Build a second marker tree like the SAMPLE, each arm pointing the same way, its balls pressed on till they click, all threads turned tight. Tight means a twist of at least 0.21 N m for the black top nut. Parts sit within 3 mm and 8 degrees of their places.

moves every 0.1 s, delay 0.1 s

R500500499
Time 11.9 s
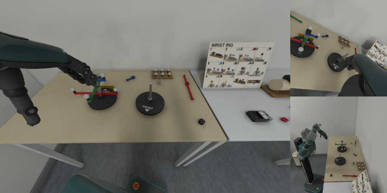C546 R456537286499600500535501594096t515488623i521606624m504606625r487607622l472604602e529486266 E521547

R500498499
R500493499e500493500
R499486498e500485500
R499479498e500478500
R499474498e500477499
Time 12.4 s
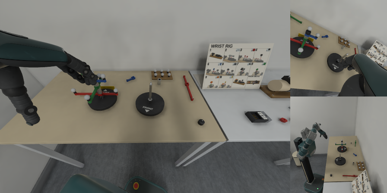C546 R456537286499600500535501594096t515488623i521606624m504606625r487607622l472604602e529486265 E521547

R500472499e500477499
R500475499e500478499
R500477499e500478500
R500478499e500478500
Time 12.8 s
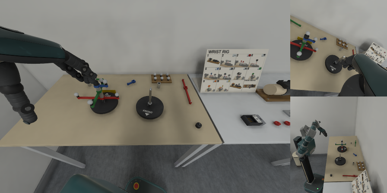C546 R456535286499600500535501594096t515488623i521606624m504606625r487607622l472604602e530486265 E521547

R500478499e500478500
R500479498e500478500
R500479498e500478500
R499478498e500478500
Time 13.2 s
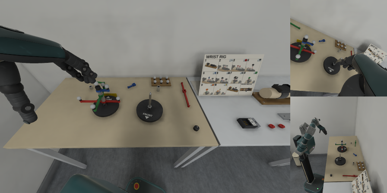C546 R456535286499600500535501594096t515488623i521606624m504606625r487607622l472604602e530486265 E521547

R499478499e500478500
R500477499e500478500
R500479499e500478501
R500482499e500478502
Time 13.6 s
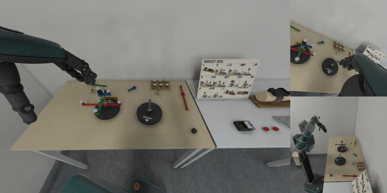C546 R456535286499600500535501594096t515488623i521606624m504606625r487607622l472604602e530486265 E521547

R499489498e499483502
hold
hold
R500500499
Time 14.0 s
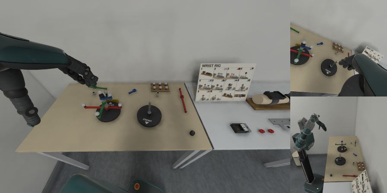C546 R456538286499600500535501594096t515488623i521606624m504606625r487607622l472604602e529486266 E521547

hold
hold
E499500
E486503
E459508
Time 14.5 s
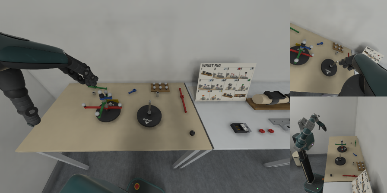C546 R456537286499600500535501594096t515488623i521606624m504606625r487607622l472604602e529486266 E521547

E427514
E404518
E401519
E420515
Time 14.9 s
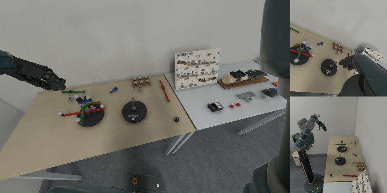C549 R442536273499600499508501600096t515488623i521606624m504606625r487607622l472604602e518485274 E505550

hold
hold
hold
hold
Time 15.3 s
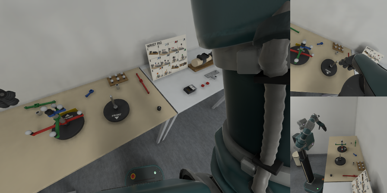C552 R434536260500600499486501599096t515488623i521606624m504606625r487607622l472604602e509484277 E492552

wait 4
Ri501500500r500494501l500499500
Ri502500500m501500500r500467498l502482507
Rm502500500r502439474l505451500
Rm502500500r502446453l507438474
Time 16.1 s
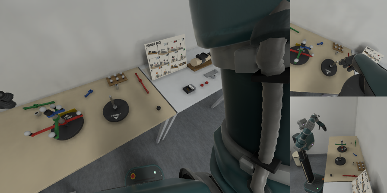C552 R434536260500600499486501599096t515488623i522605624m504606625r487595623l472599605e508484277 E492552

Ri501500500r504471452l505458454
Rr502493474l503487461
Rr500499492l501500483
Rr500500495l501500494
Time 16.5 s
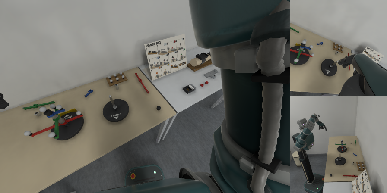C552 R434536260500600499486501599096t515488623i524605624m506606625r490540571l478539566e508484277 E492552

R500502503500501500500t500505501i500492501m500495500e502499499
R498508511500502500500t500510501i500486501m500489500e504497497
R496515523500504500500t500511501i500486500m500488500l500500499e506494494
R495521535501506500500t500513500i500489500m500488500e507492490
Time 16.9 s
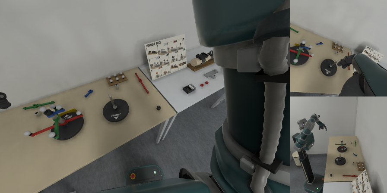C552 R434537262500600499487501599091t515493624i524597626m506601625r490540567l479539560e509484277 E492552

R495525544501508500500t500513500i500488500m500488500e505494493
R497528549500509500500t500512500i500487500m500488500e500505509
R499530553500509501500t500513500i500489500m500488500e497514524
R501531555501509500500t500510500i500495500m500489500e497524537
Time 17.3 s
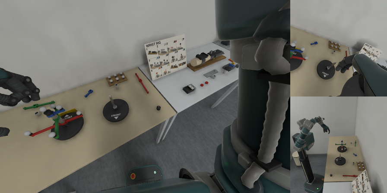C552 R432547278500600499497501600059t515509624i524580625m506585625r490540567l479539560e510483276 E492552

R504530554501509500500t500503500i500497500m500495500e498532544
R507529552501509500500t500502500i500499500m500497500e501538547
R509529552501508501500i500498500r500501499e506542548
R512528552501508500500t500508499i500495499m500495499r500501498l500500498e509545546
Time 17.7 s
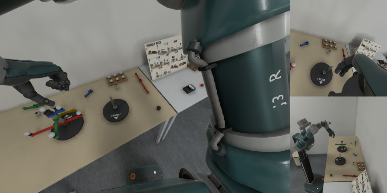C552 R433559300500600499510501600043t515517624i524574625m506576625r490540567l479539560e510494292 E492552

R515529552501509500500t500501500i500499500m500499500r500501500l500500499e511543539
R517528551501509500500t499500500i500502500l500500501e514541533
R519528550501508500500t500498500r500500501l500500501e517541529
R521527549501508500500e519540526
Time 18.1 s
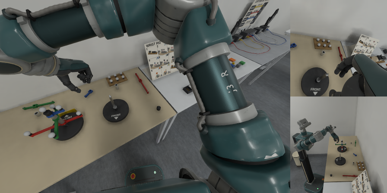C552 R439571322500600499521501598038t515520624i524573625m506573625r490541566l479539559e514511308 E492552

R524528549501508500500e521537522
R526528548501508500500e520530517
R527530546501508500500e520523512
R528531544501508500500e519518509
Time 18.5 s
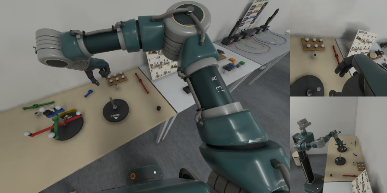C552 R448583342500600500532500595040t515519624i524574625m506574625r490541566l479539560e522526317 E492552

R527532540501507500500e518525510
R525531534500506500500
R519530524500504500500
R512524514501503500500
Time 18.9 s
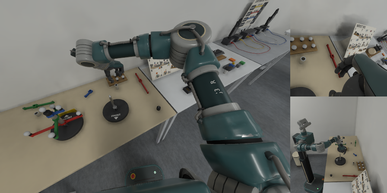C552 R459596358500600500541500591040t515519624i524575625m506574625r490541566l479539560e529535321 E492552

R505517506
R501508501
hold
hold
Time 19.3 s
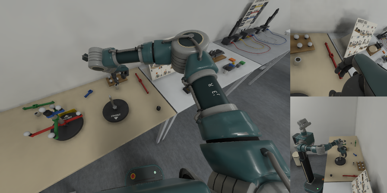C552 R463603363500600500544500590040t515519624i524575625m506574625r490541566l479539560e531540322 E492552

hold
hold
hold
R498499498
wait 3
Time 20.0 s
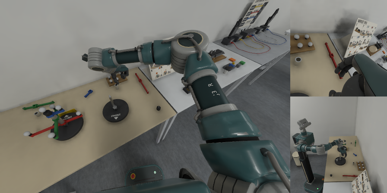C552 R462603363500600500544500590040t515519624i524575625m506574625r490541566l479539560e531540322 E492552

B501499503
B506498514
B514496532
B521493550
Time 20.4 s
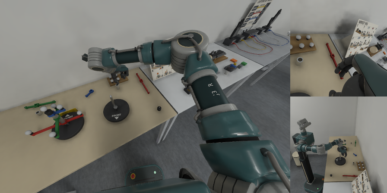C552 R462603363500600501544500590040t515519624i524575625m506574625r490541566l479539560e531540322 E492552

B527491563
B531491570
B532491573
B530491570
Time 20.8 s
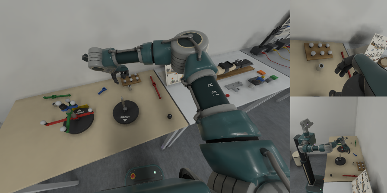C552 R462603363500600500544500590040t515519624i524575625m506574625r490541566l479539560e532540319 E492552

B526492562
B521494549
B514496533
hold
